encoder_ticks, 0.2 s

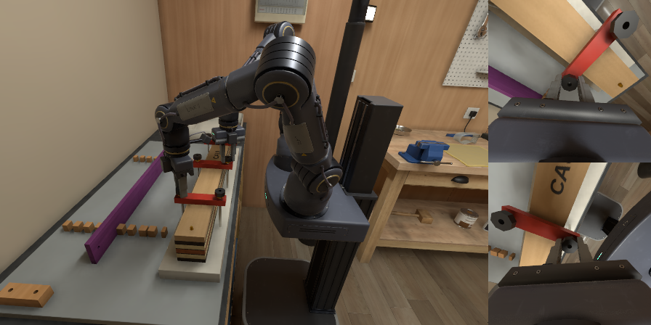R joints -49 28 -10 113 -14 53 111, 331 -1 188, 0 0 -100, -88 -47 0, 29. L joints 24 27 37 103 -39 66 -116, 446 219 188, 0 0 -100, -56 83 0, 31. Torso joints 586. Base. Camera 255 778 590, 2 -88 -47, -100 -4 4
1491,2368,1938,3332,1892,2651,3314,29,2322,2352,2471,3215,1599,2797,733,31,586,0,0,2048

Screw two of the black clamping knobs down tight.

1423,2378,1856,3332,1940,2645,3610,0,2364,2368,2529,3213,1568,2815,419,0,586,0,0,2048
